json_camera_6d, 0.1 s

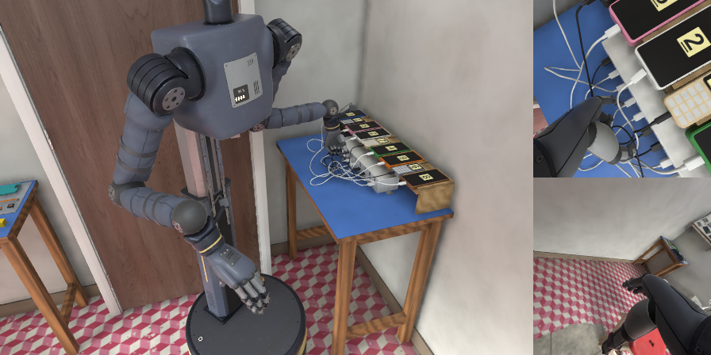R -53 261 821, 5 84 54, 87 22 -43, 96, tips 15 -12 123, 21 106 124, 4 106 125, -13 107 122, -28 104 102. L 329 -84 1503, 40 91 -12, 11 -18 -98, 44, tips 15 -16 124, 29 -110 121, 5 -40 64, -10 -37 59, -22 -37 57. Base. Camera 830, -5 -84 -54
{"right": {"position": [-0.053, 0.261, 0.821], "rotation": [0.482, -0.495, 0.723, 0.875, 0.225, -0.429], "gripper": 0.096, "thumb": [0.015, -0.012, 0.123], "index": [0.021, 0.106, 0.124], "middle": [0.004, 0.106, 0.125], "ring": [-0.013, 0.107, 0.122], "little": [-0.028, 0.104, 0.102]}, "left": {"position": [0.329, -0.084, 1.503], "rotation": [0.908, -0.380, 0.174, 0.113, -0.177, -0.978], "gripper": 0.044, "thumb": [0.015, -0.016, 0.124], "index": [0.029, -0.110, 0.121], "middle": [0.005, -0.040, 0.064], "ring": [-0.010, -0.037, 0.059], "little": [-0.022, -0.037, 0.057]}, "base": [0.000, 0.000, 0.000]}

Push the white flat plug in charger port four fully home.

{"right": {"position": [-0.053, 0.261, 0.821], "rotation": [0.482, -0.495, 0.723, 0.875, 0.225, -0.429], "gripper": 0.096, "thumb": [0.015, -0.012, 0.123], "index": [0.021, 0.106, 0.124], "middle": [0.004, 0.106, 0.125], "ring": [-0.013, 0.107, 0.122], "little": [-0.028, 0.104, 0.102]}, "left": {"position": [0.333, -0.085, 1.504], "rotation": [0.909, -0.380, 0.174, 0.113, -0.177, -0.978], "gripper": 0.044, "thumb": [0.015, -0.016, 0.124], "index": [0.029, -0.110, 0.121], "middle": [0.005, -0.041, 0.063], "ring": [-0.010, -0.038, 0.058], "little": [-0.022, -0.037, 0.057]}, "base": [0.000, 0.000, 0.000]}
